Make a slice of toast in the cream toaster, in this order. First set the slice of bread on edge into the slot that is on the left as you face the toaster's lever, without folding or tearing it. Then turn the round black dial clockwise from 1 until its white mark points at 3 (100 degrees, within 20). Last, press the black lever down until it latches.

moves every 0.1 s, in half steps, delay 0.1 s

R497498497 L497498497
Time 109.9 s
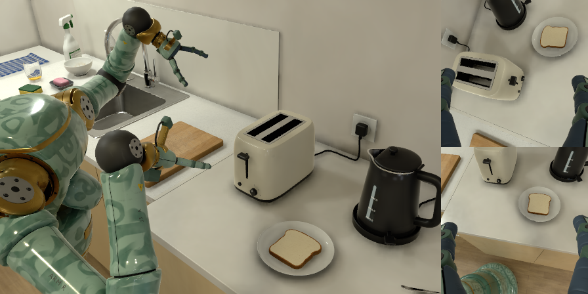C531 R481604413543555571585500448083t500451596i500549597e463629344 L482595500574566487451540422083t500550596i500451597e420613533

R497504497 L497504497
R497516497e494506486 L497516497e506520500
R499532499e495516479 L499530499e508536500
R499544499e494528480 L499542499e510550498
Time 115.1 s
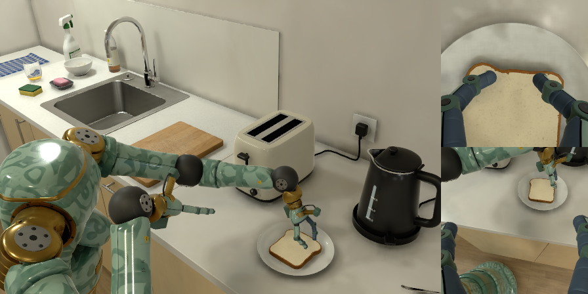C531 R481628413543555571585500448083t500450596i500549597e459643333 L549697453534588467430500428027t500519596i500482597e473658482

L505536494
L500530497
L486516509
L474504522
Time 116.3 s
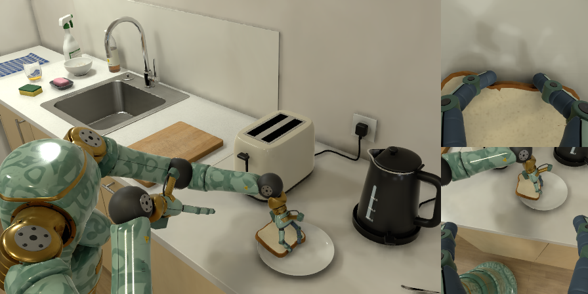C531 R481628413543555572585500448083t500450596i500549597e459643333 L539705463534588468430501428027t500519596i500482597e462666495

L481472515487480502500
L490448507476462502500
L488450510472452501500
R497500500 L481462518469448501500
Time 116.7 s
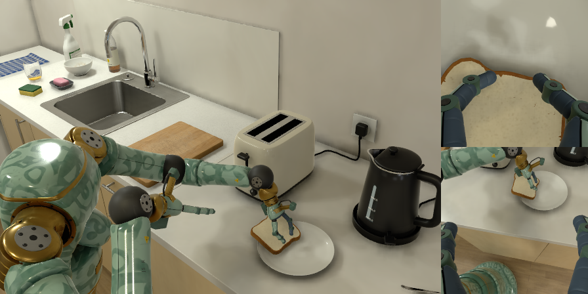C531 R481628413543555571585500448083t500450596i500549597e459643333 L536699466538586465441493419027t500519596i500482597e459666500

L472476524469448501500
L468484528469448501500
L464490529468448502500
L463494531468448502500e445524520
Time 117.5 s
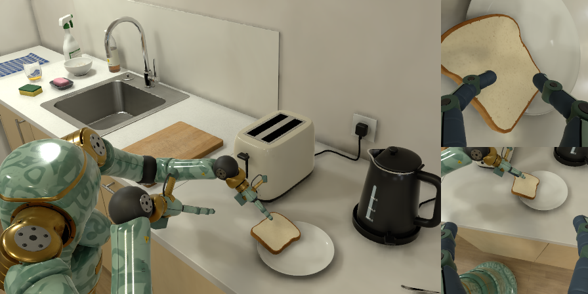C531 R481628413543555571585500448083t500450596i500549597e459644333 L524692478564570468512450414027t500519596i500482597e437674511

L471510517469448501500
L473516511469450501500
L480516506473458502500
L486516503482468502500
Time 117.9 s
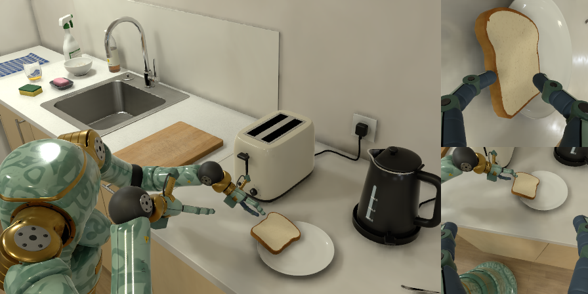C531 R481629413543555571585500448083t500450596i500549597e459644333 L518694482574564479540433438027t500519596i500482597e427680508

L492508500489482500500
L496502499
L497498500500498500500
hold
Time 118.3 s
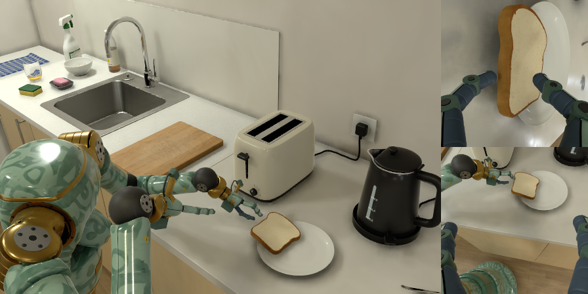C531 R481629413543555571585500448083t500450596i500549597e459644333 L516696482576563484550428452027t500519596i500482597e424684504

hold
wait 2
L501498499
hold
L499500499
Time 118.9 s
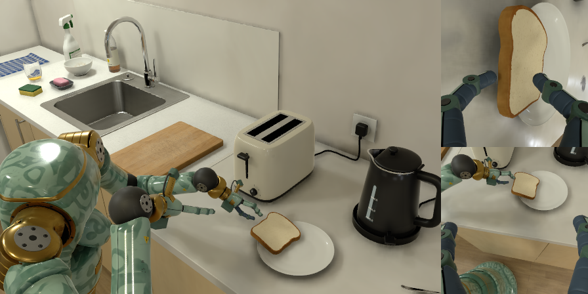C531 R481629413543555571585500448083t500450596i500549597e459644333 L517696482576563485550428452027t500519596i500482597e425684504

hold
hold
hold
L508514497500502500500
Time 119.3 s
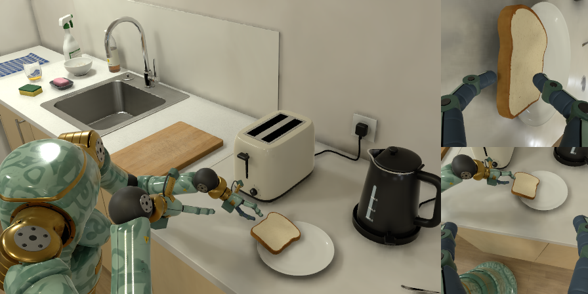C531 R481629413543555571585500448083t500450596i500549597e459644333 L517696482576563485550428451027t500519596i500482597e424684504

L518528495500504500500
L521526489
L521516484500502500500
L521508481
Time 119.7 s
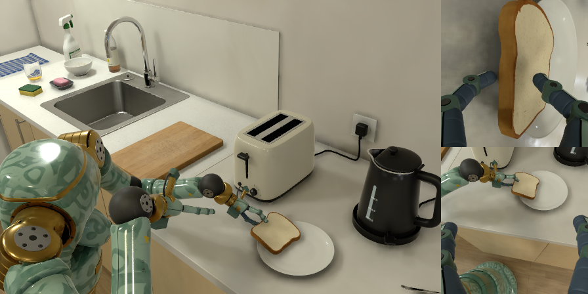C531 R481629413543555571585500448083t500450596i500549597e459644333 L521701481576563483549428451027t500519596i500482597e427685502

L516500482t500499500i500501500
Lt500497499i500504499
Lt500495500i500504500
L494496503i500504500
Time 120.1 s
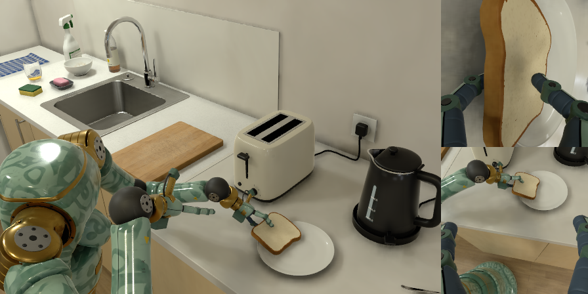C531 R481629413543555571585500448083t500450596i500549597e459644333 L524702478575563483549428450022t500516596i500484596e430686500

L493496504t500496501i500504501
L493496504t500496500i500504500
L496496504t500495500i500505500
L496496504t500495500i500505500
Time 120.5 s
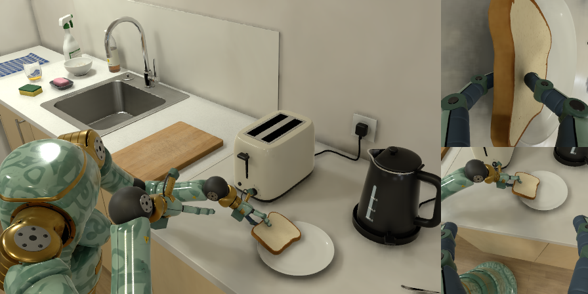C531 R481629413543555571585500448083t500450596i500549597e459644333 L523701479575563483549428450012t500511596i500488597e430685500

L494496503t500495500i500505500
Lt500495500i500506500
Lt500494500i500506500
Lt500494499i500507499
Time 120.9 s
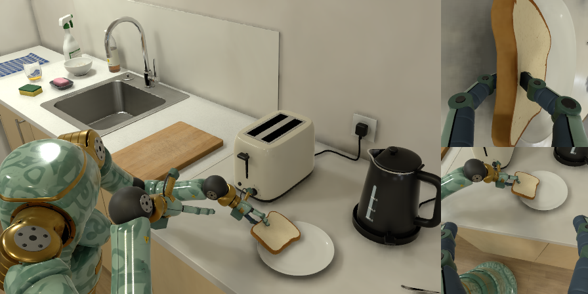C531 R481629413543555571585500448083t500450596i500549597e459644333 L522701479575563483549428450005t500507597i500491598e429685501

Lt500493499i500508499
Lt500493499i500509499
L497496500t500493499i500510498
L500478500507502507500t500493497i500511495
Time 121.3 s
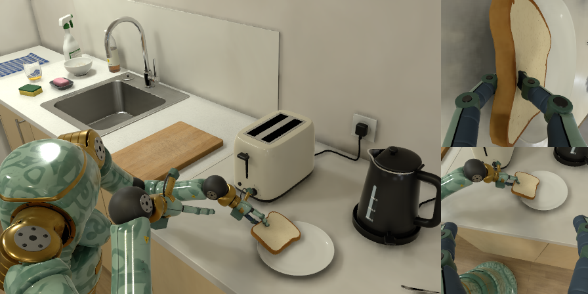C531 R481629413543555571585500448083t500450596i500549597e459644333 L522701479575563483549428450001t500504598i500492600e429685501

L506456497516504512500t500492496i500513494
L514446500522512515500
L523442502525522518500i500513495
L527446503525528518500
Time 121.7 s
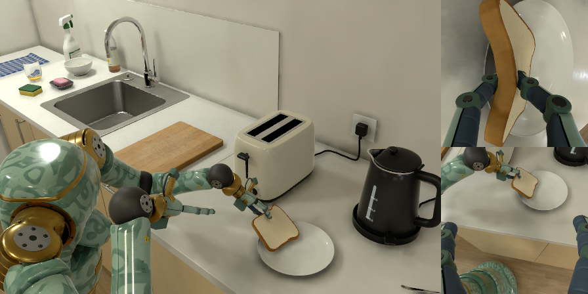C531 R481629413543555571585500448083t500450596i500549597e459644333 L525692479568572487551440439000t500503598i500492599e436681503

L530450506526532516500e567456502
L533446506526532516500
L536438506525530515500
L539424511523522513500
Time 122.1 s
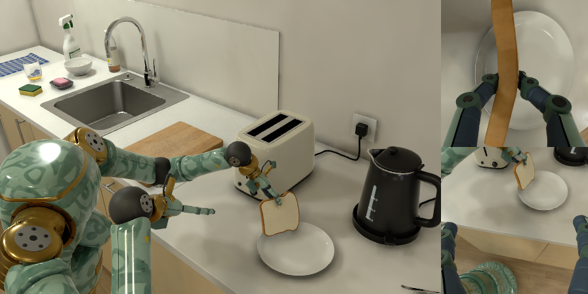C531 R481629413543555571585500448083t500450596i500549597e459644333 L533679480554583488539462416000t500503598i500492600e454668504

L539412514522514509500
L537406516519502506500
L535402519516494504500
L532400522513490501500
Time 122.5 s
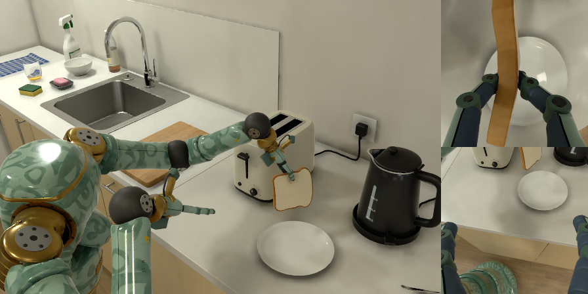C531 R481629413543555571585500448083t500450596i500549597e459644333 L542660484548587498538477410000t500503598i500492600e467653500

L529402527513488501500
L521408542516486501500e525412491
L510414556516484501500e514414500
L495430575518482501500e500430511
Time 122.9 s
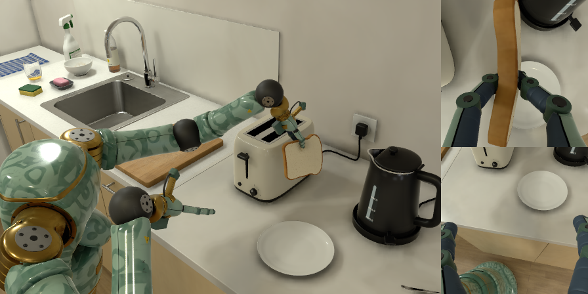C531 R481629413543555571585500448083t500450596i500549597e459643333 L547640493547587512547487413000t500503598i500492600e473635499

L482450587520482502500e488446524
L471470593517484502500e480470533
L462486596516484501500e476492538
L458496595516486501500e472504539
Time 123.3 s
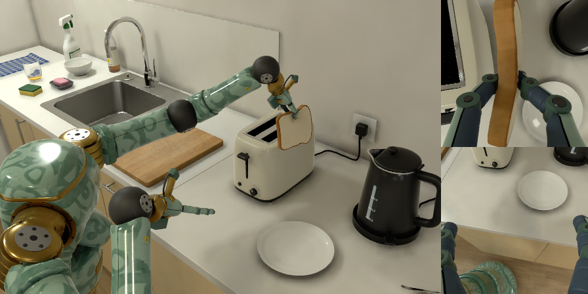C531 R481629413543555571585500448083t500450596i500549597e459644333 L543633511543586528557498418000t500503598i500492600e470628504

L455500595517486502500
L454504594517486502500
L456504591514486502500
L462502579511488502500
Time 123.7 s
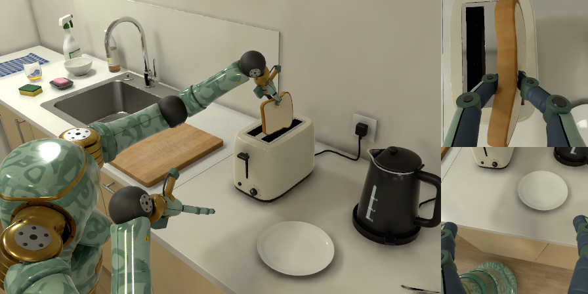C531 R481629413543555571585500448083t500450596i500549597e459643333 L533634534538582544566509426000t500503598i500492600e461629515

L467502565510490501500
L476500546508494500500
L484500529506496500500
L492498512
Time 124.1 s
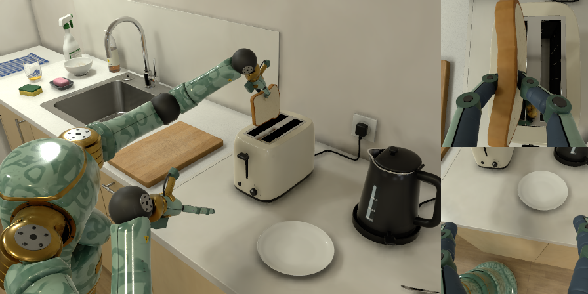C531 R481629413543555571585500448083t500450596i500549597e459643333 L528634545535579550570514430000t500503598i500492600e457629518

L496498502
hold
hold
hold
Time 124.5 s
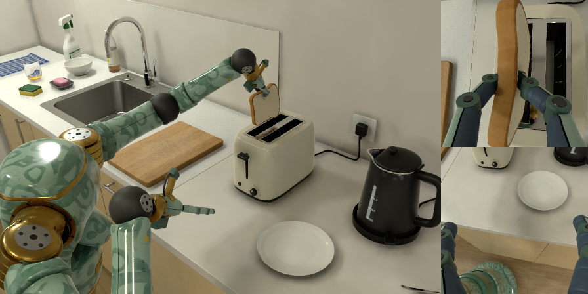C531 R481629413543555571585500448083t500450596i500549597e459643333 L527634546534579551570514430000t500503598i500492600e456629519

hold
L496498496
hold
hold
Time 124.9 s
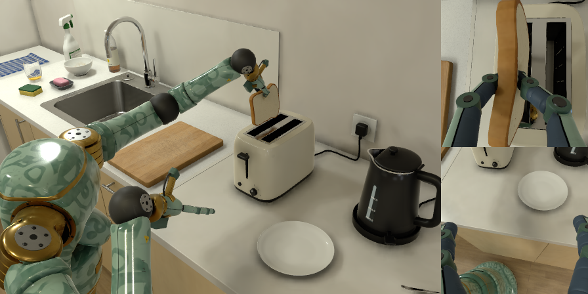C531 R481629413543555571585500448083t500450596i500549597e459643333 L527634546534579551570514430000t500503598i500492600e456629519

hold
hold
hold
L497512503501496499500
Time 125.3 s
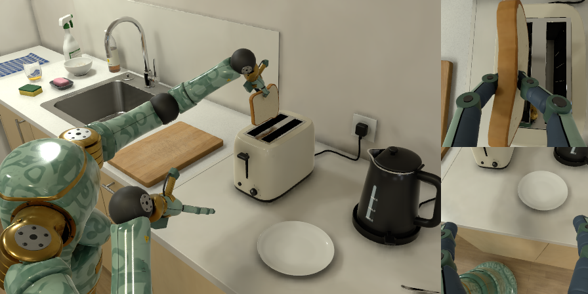C531 R481629413543555571585500448083t500450596i500549597e459643333 L527634546534579551570514430000t500503598i500492600e456629519

L500528506503494497500
L500536506
L499536501503498497500
L497540497
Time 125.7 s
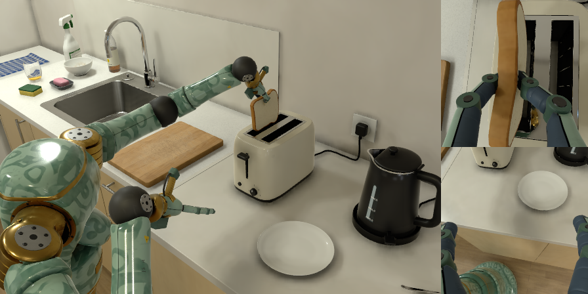C531 R481629413543555571585500448083t500450596i500549597e459643333 L528642547534578553573514433000t500503598i500492600e455633520

L497546497503500497500
L497550497503500497500
L496552499503500497500
L496546499
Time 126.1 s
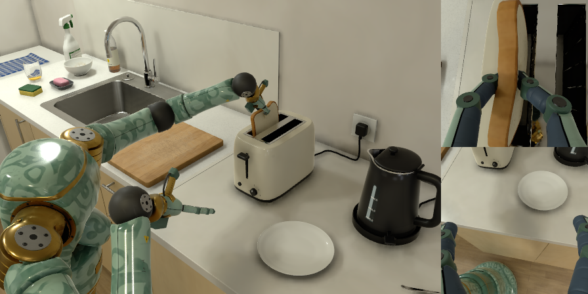C531 R481629413543555571585500448083t500450596i500549597e459643333 L528651547535576554573514433000t500503598i500492600e452636521

L497534497501500499500t500493497
L497518497t500497498i500508496
Lt500505498i500500497
Lt500510498i500494497
